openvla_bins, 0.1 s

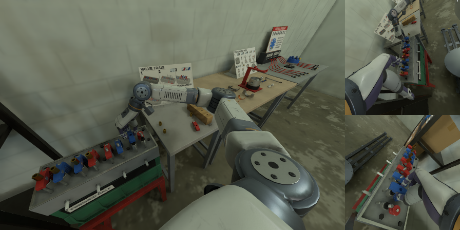R -197 93 536, 0 75 66, -86 34 -38, 8, tips 16 30 124, 17 61 125, 6 45 63, -10 43 56, -22 42 51. L -449 166 152, 0 76 65, -50 56 -66, 96, tips 15 12 123, 21 -106 124, 4 -106 125, -13 -107 122, -28 -104 102. Base. Head -40 40. Camera 545, 0 -76 -65

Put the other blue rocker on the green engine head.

128 133 132 128 128 128 0 128 128 128 128 128 128 128 128 128 128 128 128 128 128 128 128 128 128 128 128 128 255 128 128 128 128 128 128 128 128 128 128 128 128 128 128 128 128 128 128 128 128
